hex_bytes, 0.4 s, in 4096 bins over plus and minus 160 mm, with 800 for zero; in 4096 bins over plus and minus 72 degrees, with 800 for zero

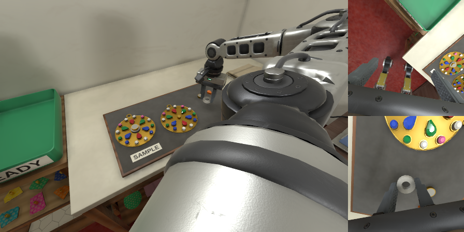R 148 407 520, 0 100 0, -85 0 52, 35. L -359 162 141, 0 100 0, 50 0 87, 110. Base. Head -60 45. Camera 1251, 0 71 71, 100 0 0

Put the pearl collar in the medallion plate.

BD9A088007FF7FE7F9FFF800800800800800800000800800800800800
